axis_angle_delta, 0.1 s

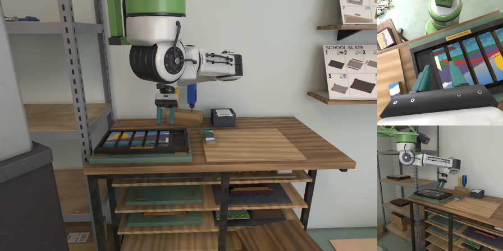R 648 237 969, -49 -25 -83, -46 89 0, 45. Base. Camera -200 -433 1335, 79 51 -34, 54 -84 0

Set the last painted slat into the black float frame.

position: 1.0 -1.1 0.9; rotation: 0.00 0.00 -1.00 15.0; gripper: 6.6
base: 0.0 0.0 0.0
